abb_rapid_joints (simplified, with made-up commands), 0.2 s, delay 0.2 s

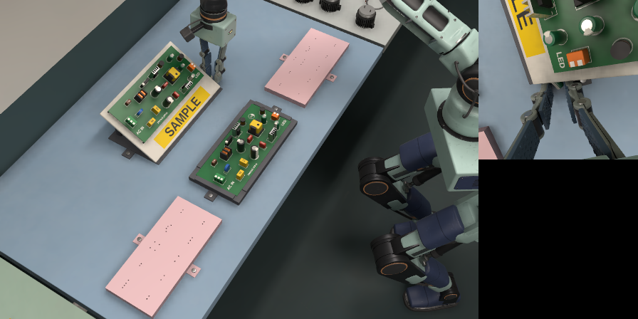R joints -140 -61 -116 55 -49 85 -49, 662 -146 24, 5 6 -100, 83 -55 0, 20. Torso joints 211. Base. Camera 634 951 1158, -2 -59 -81, -100 4 0
MoveAbsJ [-140.3,-61.4,-116.0,54.7,-48.9,84.8,-49.2], v10, fine, tool0;
g_MoveTo 20.3;
Set_torso [210.9];
Set_base [0.0,0.0,0.0];

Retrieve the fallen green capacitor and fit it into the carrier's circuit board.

MoveAbsJ [-140.2,-61.5,-115.8,54.5,-48.7,84.8,-49.2], v10, fine, tool0;
g_MoveTo 15.0;
Set_base [-0.1,0.0,0.0];
